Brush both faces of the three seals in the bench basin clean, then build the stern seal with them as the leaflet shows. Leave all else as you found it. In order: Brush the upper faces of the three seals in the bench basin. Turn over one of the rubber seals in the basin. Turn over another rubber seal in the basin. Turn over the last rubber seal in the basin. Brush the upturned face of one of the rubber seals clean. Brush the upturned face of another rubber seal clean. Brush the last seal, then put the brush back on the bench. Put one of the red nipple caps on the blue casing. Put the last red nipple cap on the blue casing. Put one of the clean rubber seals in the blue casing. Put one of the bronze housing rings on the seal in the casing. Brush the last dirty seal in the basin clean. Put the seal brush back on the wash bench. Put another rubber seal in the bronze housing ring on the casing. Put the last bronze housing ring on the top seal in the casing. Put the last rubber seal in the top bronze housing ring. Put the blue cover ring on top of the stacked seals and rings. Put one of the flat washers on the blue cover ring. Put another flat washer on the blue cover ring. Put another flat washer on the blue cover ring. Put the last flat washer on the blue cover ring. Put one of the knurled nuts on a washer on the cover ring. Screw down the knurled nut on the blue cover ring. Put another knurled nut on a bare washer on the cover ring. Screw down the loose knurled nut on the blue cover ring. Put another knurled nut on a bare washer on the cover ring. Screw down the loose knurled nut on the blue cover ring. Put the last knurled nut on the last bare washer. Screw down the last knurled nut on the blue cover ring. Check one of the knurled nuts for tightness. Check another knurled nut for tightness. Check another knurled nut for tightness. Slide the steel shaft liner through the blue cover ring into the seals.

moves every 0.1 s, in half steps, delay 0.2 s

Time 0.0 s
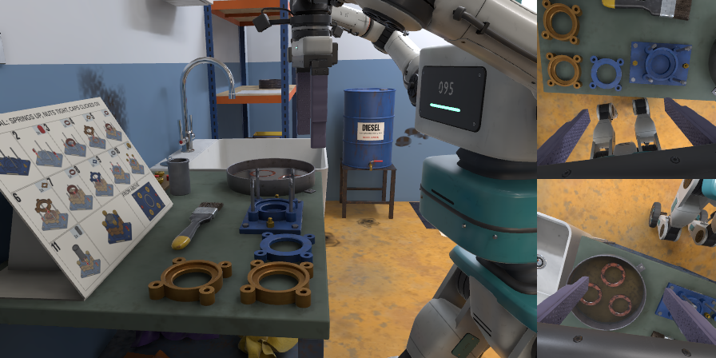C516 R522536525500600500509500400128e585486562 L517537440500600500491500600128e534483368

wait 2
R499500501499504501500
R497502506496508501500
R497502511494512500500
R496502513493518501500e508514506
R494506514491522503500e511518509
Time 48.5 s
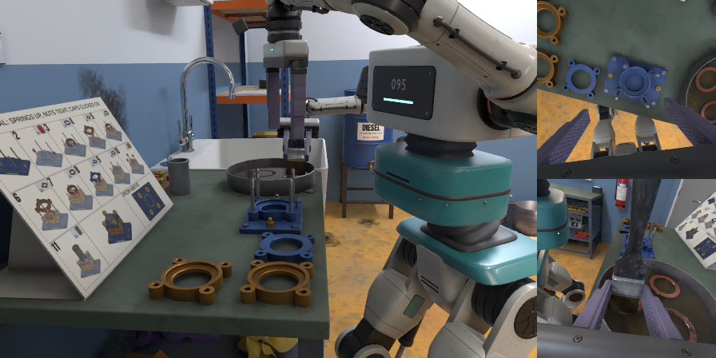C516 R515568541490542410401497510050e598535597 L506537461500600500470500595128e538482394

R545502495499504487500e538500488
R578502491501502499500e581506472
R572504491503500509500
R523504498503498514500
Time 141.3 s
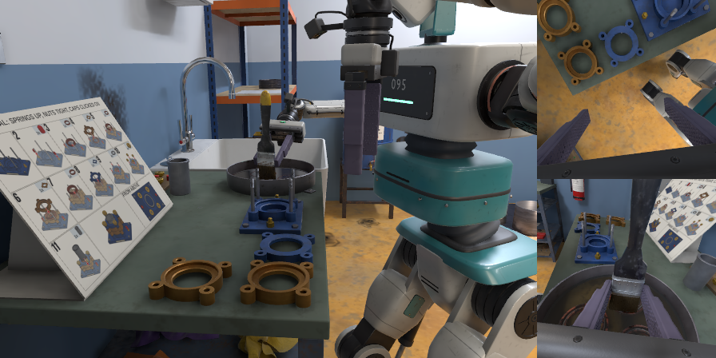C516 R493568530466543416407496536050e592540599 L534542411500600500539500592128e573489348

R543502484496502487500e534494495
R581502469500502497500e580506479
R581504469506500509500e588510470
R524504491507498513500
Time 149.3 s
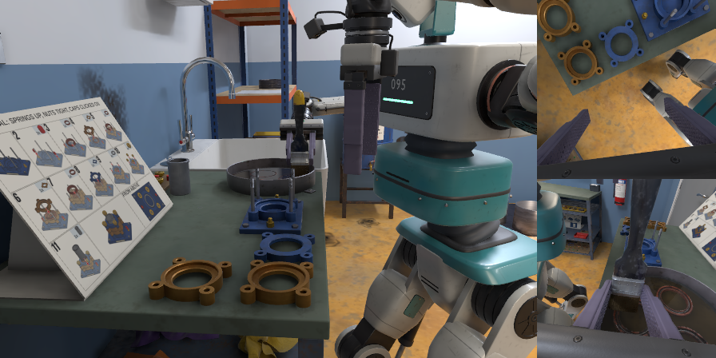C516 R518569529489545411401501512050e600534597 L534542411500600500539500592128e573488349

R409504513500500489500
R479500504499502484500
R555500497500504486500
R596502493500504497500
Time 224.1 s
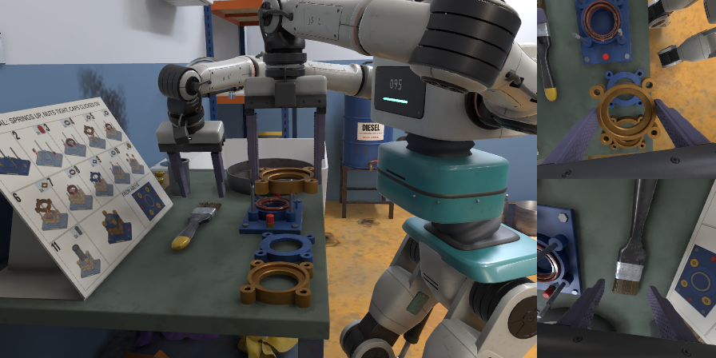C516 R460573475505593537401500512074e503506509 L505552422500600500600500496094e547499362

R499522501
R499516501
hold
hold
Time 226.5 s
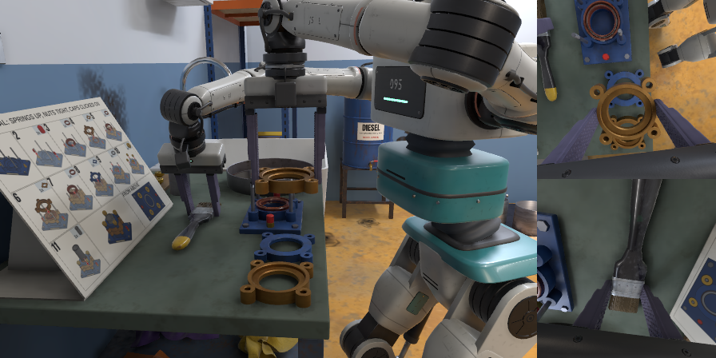C516 R460584475504593538401500512050e502512508 L505552422500600500600500496094e547499362

hold
R503454506499498499500
R504410516496498499500
R509398533490496498500
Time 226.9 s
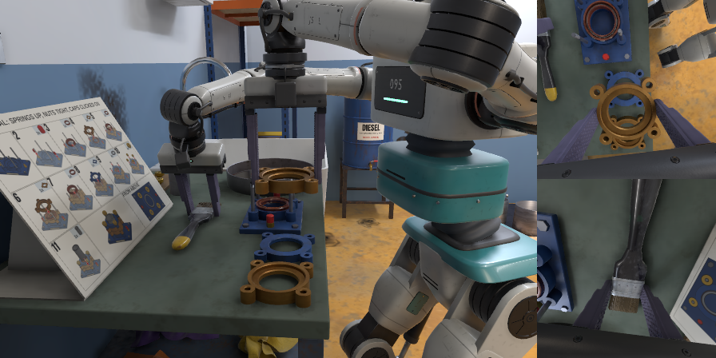C516 R460583475505592538401500512050e502512508 L505552422500600500600499496094e547499362

R516414548485494495500
R519432565476494495500
R523448575466494494500
R525466584456494495500
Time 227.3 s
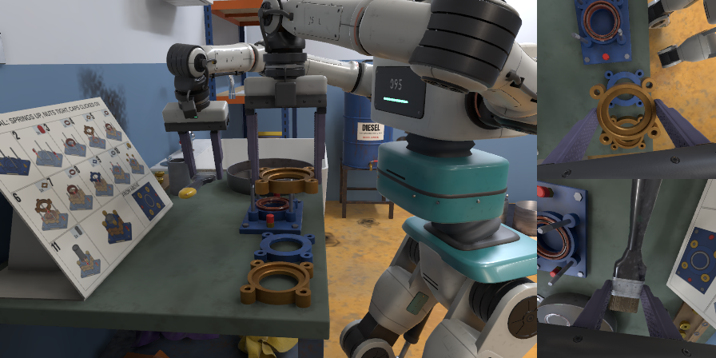C516 R462563483504596529400502508050e501500523 L505552422500600500600500496094e547499362

R528480587449496496500
R531492587443496496500
R530502585438494496500
R527506585434494497500
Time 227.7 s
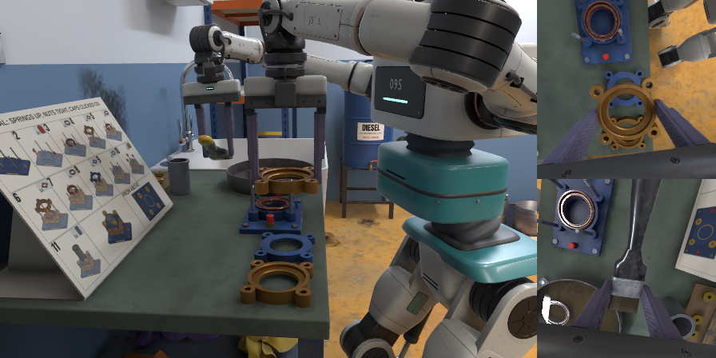C516 R468556501505600495400505502050e505499561 L505552422500600500600500496094e547499362

R527508585432496499500
R528508584429498499500
R528508581428498500500
R523514575435500502500
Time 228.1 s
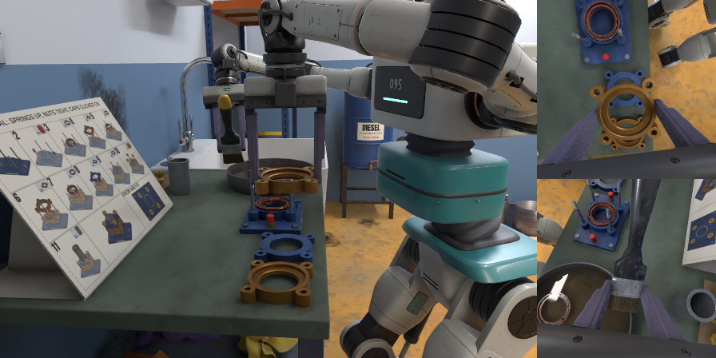C516 R474557520507584447400505495050e527513594 L505552422500600500600500496094e547499362

R516528563448502503500
R509550536472500502500
R505562511490500501500
R507526504
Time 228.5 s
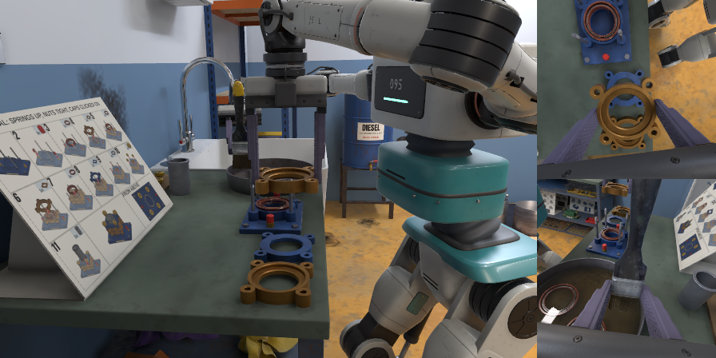C516 R478563535505553415400501495050e548520606 L505552422500600500600500496094e547499362

R510482513497500500500
R522478537492500500500
R530496554486500500500
R523512539490498498500
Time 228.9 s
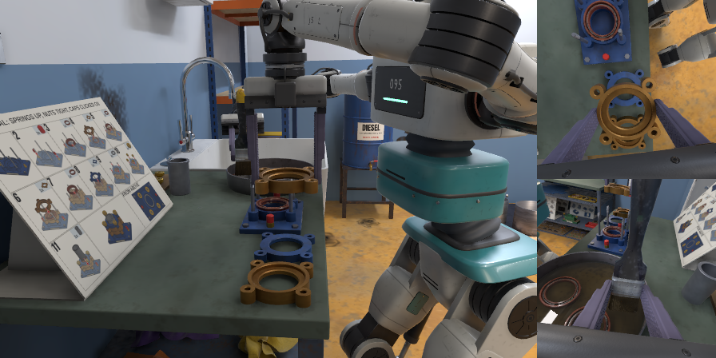C516 R480566538505550413400500494050e550521607 L505552422500600500600500496094e547499362

R510520516496498499500
R503516503
R501506501
hold
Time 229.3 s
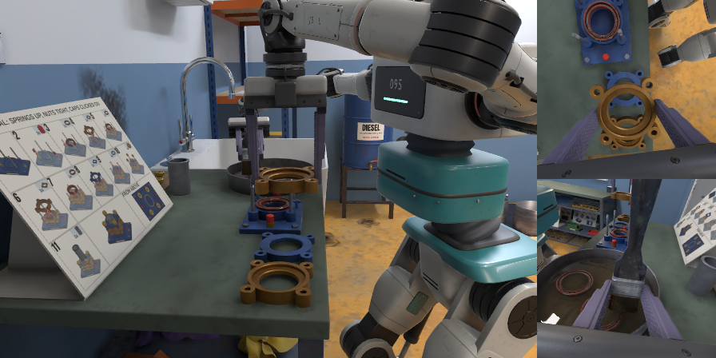C516 R484568545506544410400500494050e553520608 L505552422500600500600500496094e547499362

hold
R534504501503500492500
R568504504503500486500
R595504509501500496500e585484518
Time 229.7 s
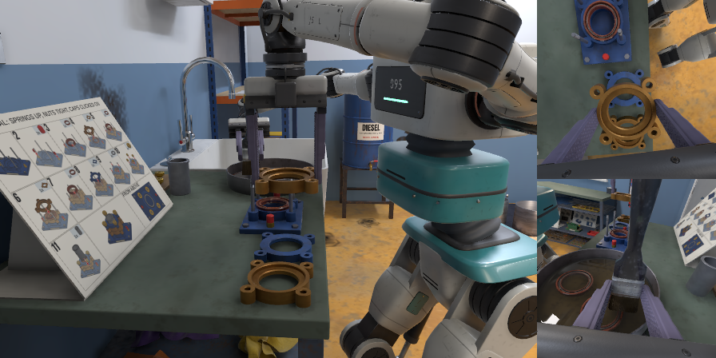C516 R485568545506544410400501494050e553520608 L505552422500600500600500496094e547499362

R595506509501498507500e595486514
R527502502500498514500
R449502496500496514500
R404504493501498501500
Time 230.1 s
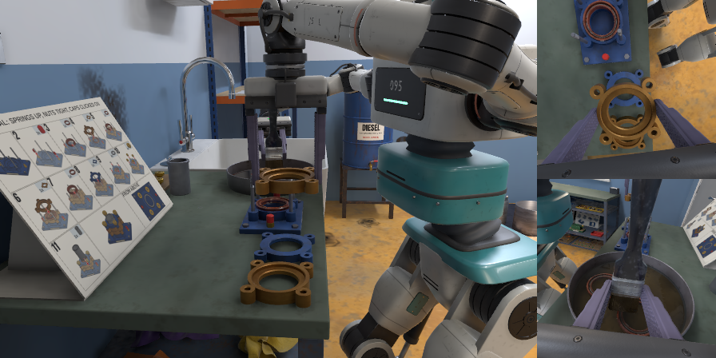C516 R502568546504544410400499495050e570517611 L505552422501600500600499496094e547500362

R404506493504502490500
R475502497503502486500
R552502505503502486500
R600504509501502496500
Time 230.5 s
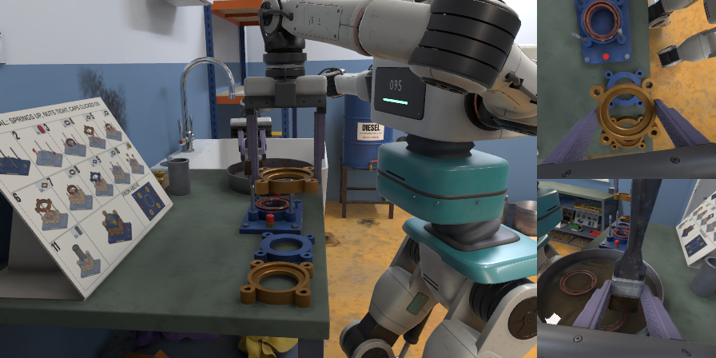C516 R485568545507544410400501493050e555520608 L505552422500600500600500496094e547499362

R599506507501500510500
R525502506500498517500
R449502505500496511500
R402504505500498500500
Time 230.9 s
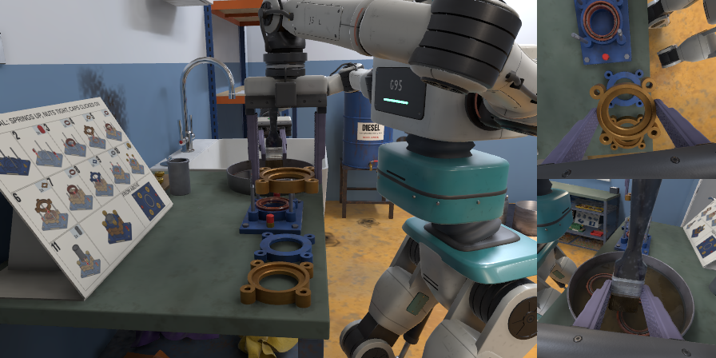C516 R502568546504544410400498495050e570517611 L505552422500600500600500496094e547499362

R404506504503500492500
R474502508503502486500
R552502516503504486500
R599504522503502497500
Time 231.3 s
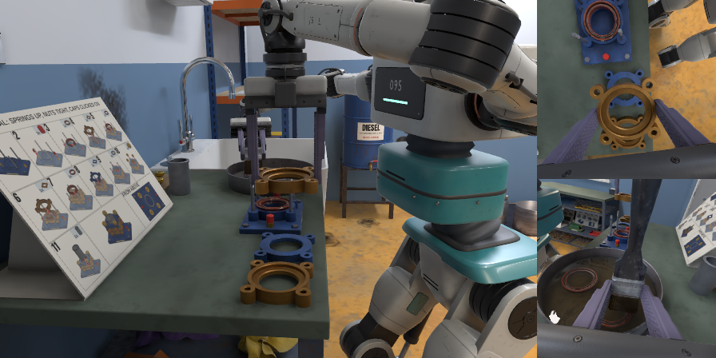C516 R485568547507543410400501492050e554521608 L505552422500600500600500496094e547499362

R597506517503500509500e599484513 Le500496500
R527502508500498514500
R449504499498496513500
R403504494501498501500
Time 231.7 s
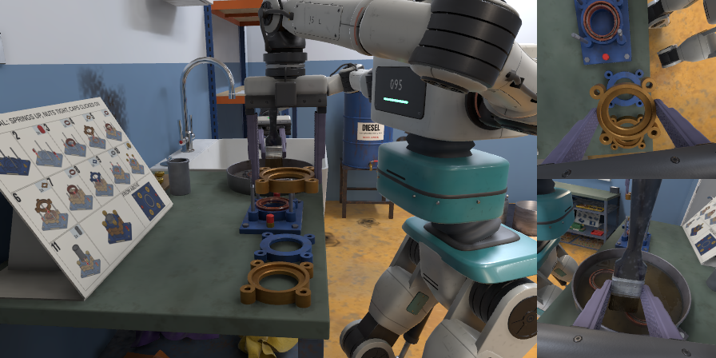C516 R502568551504544410400499495050e570517611 L505552422500600500600500496094e547499362

R403504494504502490500
R475504497505502485500
R554502504503502486500
R600504509501502499500
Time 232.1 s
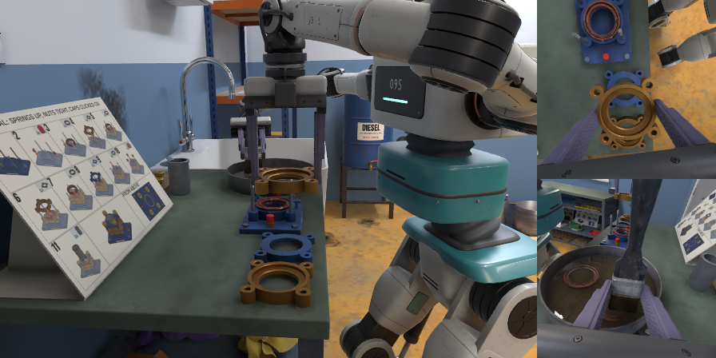C516 R485568550507544410400501493050e554520608 L505553422500600500600500496094e547499362

R597506509500500508500
R527502502500498514500
R449502496501498513500
R403504494501498501500
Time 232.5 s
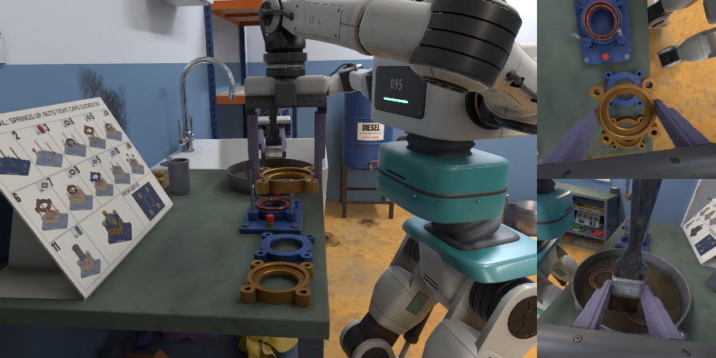C516 R502568551504544410400499495050e570517611 L505552422500600500600500496094e547499362

R404504495502500490500
R476504498503502486500
R554502504505504485500
R600504509501502496500e593486521
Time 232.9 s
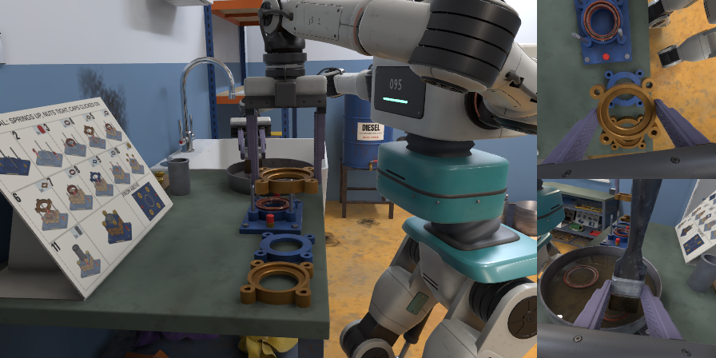C516 R485568550507543410400501493050e554520608 L505553422500600500600500496094e547499362

R597506509500500508500e599488516
R527502502500498514500e539496506
R451502498501496513500e459506495
R411504494501498501500
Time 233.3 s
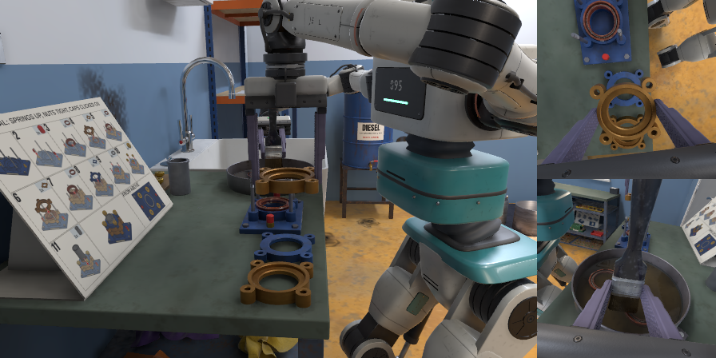C516 R502568551504544410400499495050e570518611 L505552422500600500600500496094e547499362

R411506494502500490500
R446506496
R480504500
hold
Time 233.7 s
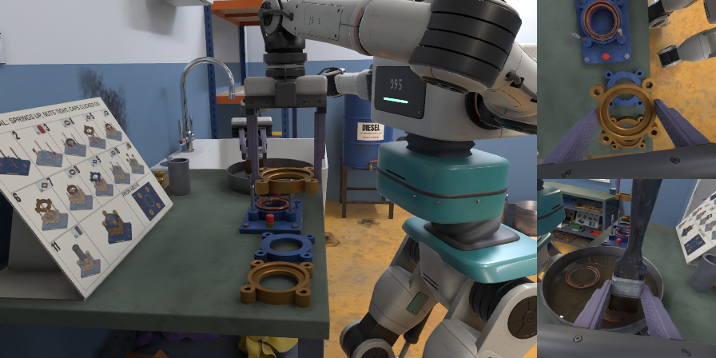C516 R485568550507543410400500492050e555520608 L505552422500600500600500496094e547499362

hold
R496460501503502500500
R494422494508502500500
R492440460531500498500
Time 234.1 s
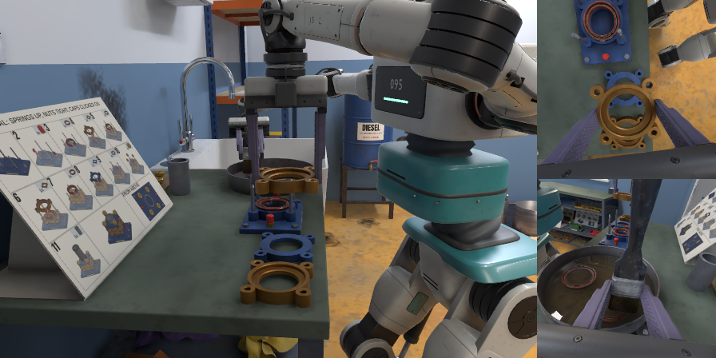C516 R484568550507544411400501493050e553520608 L505552422500600500600500496094e547499362

R482482426552498497500
R473500412562498498500
R472504413564502500500e412476460
R472504416561504500500e399464444
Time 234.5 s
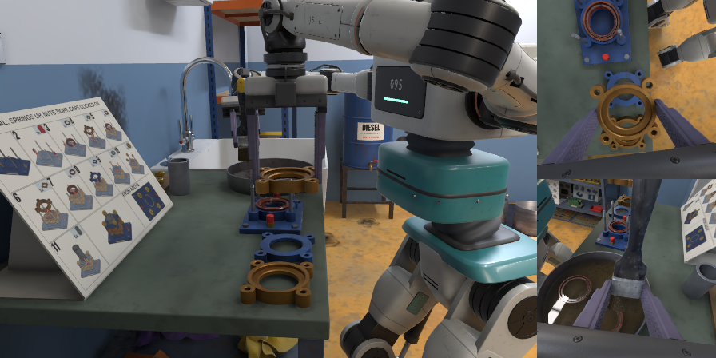C516 R481558539508568427400504493050e550519607 L505552422500600500600500496094e547499362

R472502416559504501500
R472502416557504501500
R472502416554504501500
R473504415552504502500
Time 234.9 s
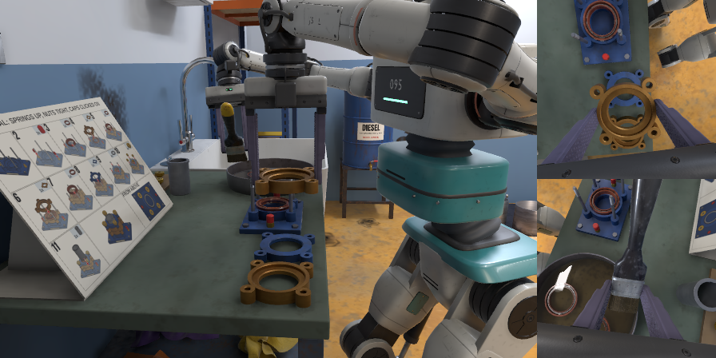C516 R474559520507594466400507498050e528512594 L505553422501600500600499496094e547499362

R473508412549504502500
R473514412547504502500
R472518413542504504500
R475528416535504505500
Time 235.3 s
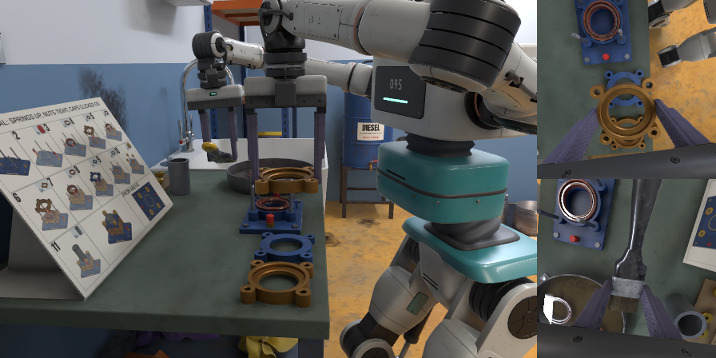C516 R468560501506600505400506504050e506502564 L505552422500600500600500496094e547499362

R476542418530506505500
R479558426524506505500
R483572439515504505500
R489576460507502504500
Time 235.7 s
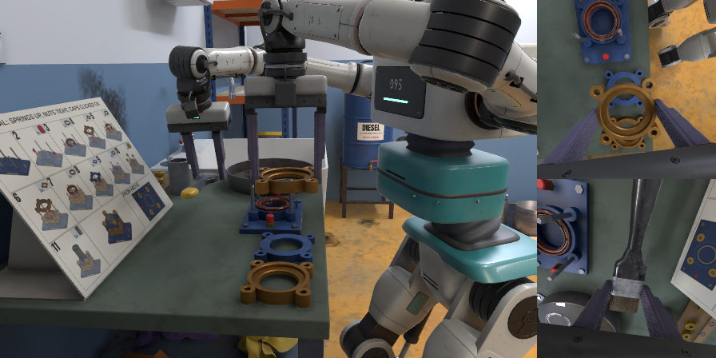C516 R462567482505595532401502510050e500502528 L505552422500600500600500496094e547499362

R495570480501502501500
R496546493
R499522499
hold
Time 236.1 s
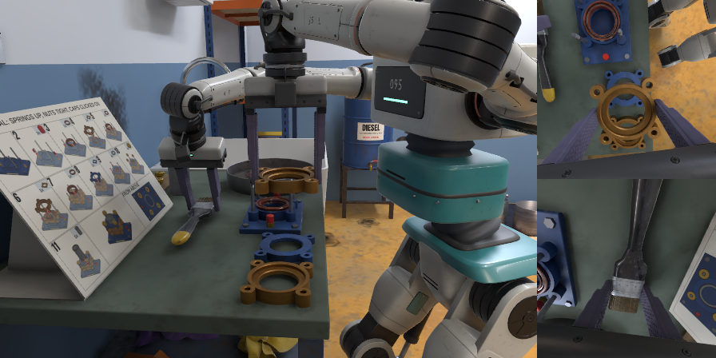C516 R460582475505592538401500513050e502512509 L505552422500600500600500496094e547499362

hold
R500500500500500500500
hold
R501500501500500500516
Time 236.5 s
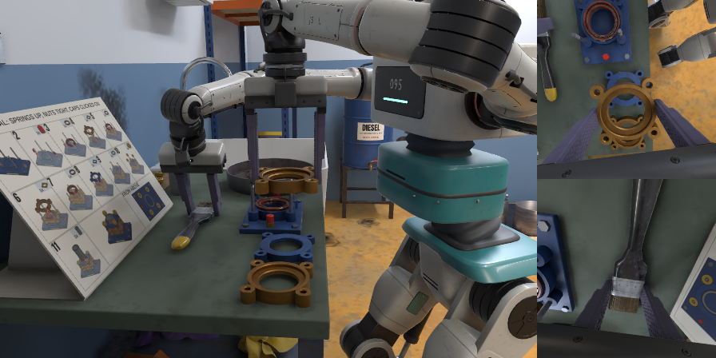C516 R460584475504593537401500513050e502513509 L505552422500600500600500496094e547499362

hold
hold
hold
hold
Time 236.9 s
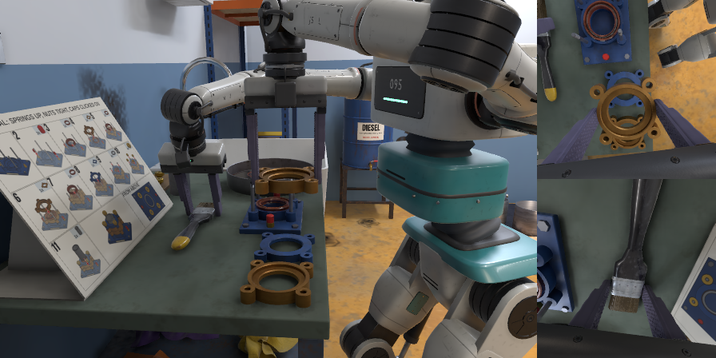C516 R460584475504593537401500513065e502513509 L505552422500600500600500496094e547499362

hold
R511468523496492499503
R520440547493484496507
R527440568489480494500e488446614
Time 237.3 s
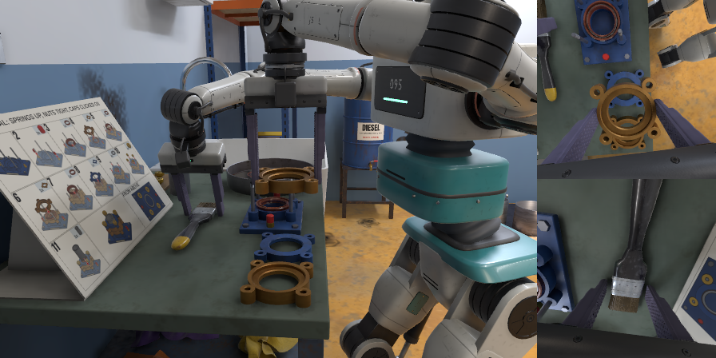C516 R460583475504593537401500512069e502513509 L505552422500600500600500496094e547499362

R533454577486476491505 L500496508
R535462583487474490500 L494498542500502500500
R537470587487472490504 L490500582500504500500
R537482590486470491500 L488502600500504500500
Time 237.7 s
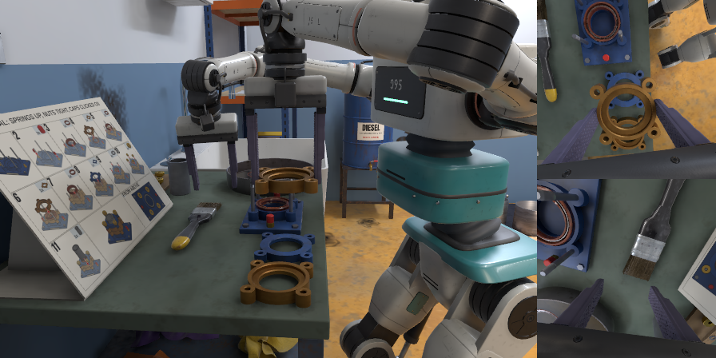C516 R466571490502596529400504494078e499503534 L505553424501600500600499496094e547499363

R538494591487470493503 L488502600501504501500e452488574
R538498591487470493500 L488502600501504501500e459486576
R539500590486470494503 L488502597501504501500e462490581
R539504590486470494500 L488502600501504501500e466496586
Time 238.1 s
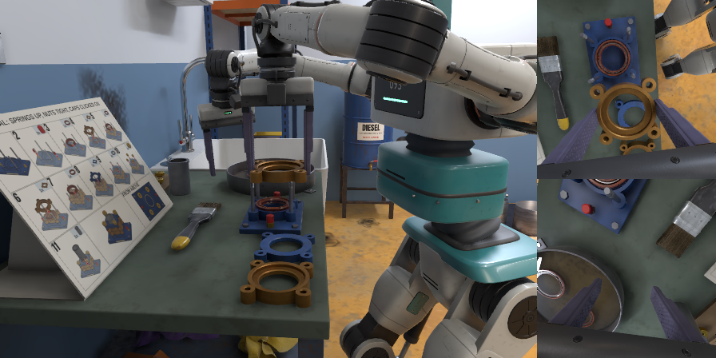C516 R474568510501598520404507471085e505501561 L502554445501600500600499493094e536498377

R538506591487470496500 L488502592501504501500e473496582
R537508590489470497500 L495504555
R538512588487470498500 L500504517
R538514586487470498500 L499502499
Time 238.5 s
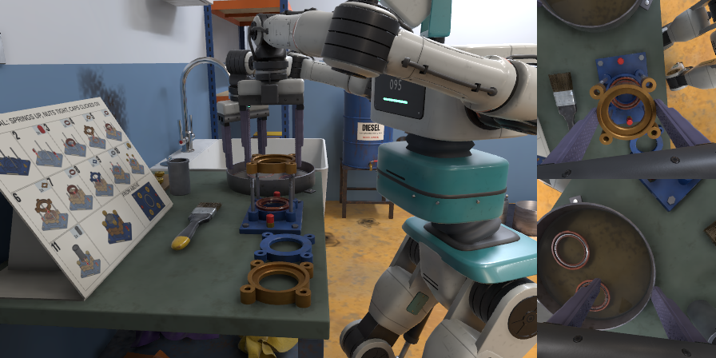C516 R483569530500600509414505449088e519506585 L499555466500600500599500490094e529496396

R535514580490472498500 L500498497500500500500
R522508551494482500500
R508502517499494499500
hold
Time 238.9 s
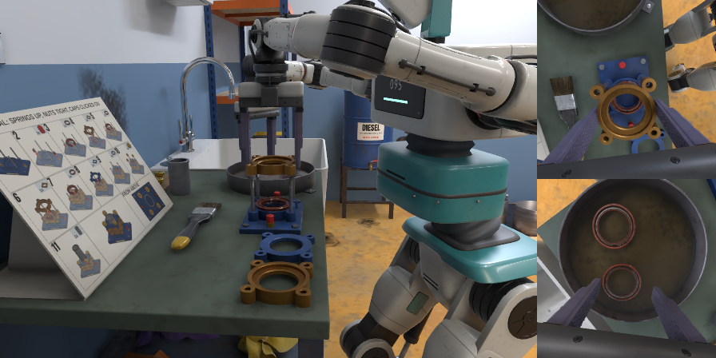C516 R490572548499600500427499432088e539513602 L500557467500600500599500490094e528497397

hold
R500522500 L500498500
R500542500 L501502499
R500548500 L500508497
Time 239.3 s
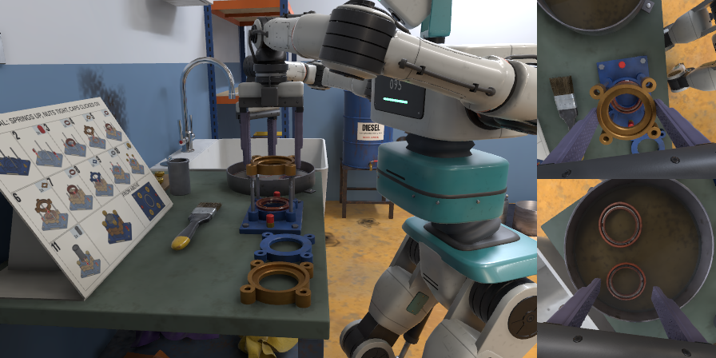C516 R490573548500600500428500431088e541514603 L500557466500600500599500490094e528497397

R500542500 L500514500
R500528500 L500526500
R500514500500500500486 L500536500
L500542500
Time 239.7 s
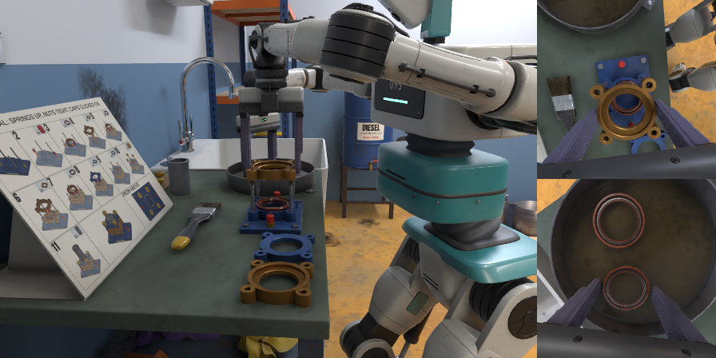C516 R490582548500600500428500431088e541516603 L499560466500600500599500490094e528498397

L500544500
L501544501
L501540499e496518501
R500500500500500500497 L500530500e499510499
